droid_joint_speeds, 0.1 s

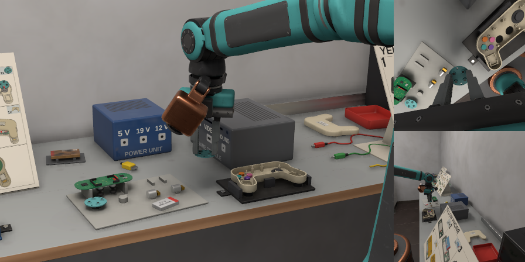R joints -11 -12 117 0 74 -140, 520 87 100, 0 1 -100, -49 -87 -1, 27. Camera -591 572 542, 87 -37 -32, -39 -92 1

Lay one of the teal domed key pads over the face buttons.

[0.36, 0.01, 0.16, -0.01, -0.17, 0.08, 0.77]
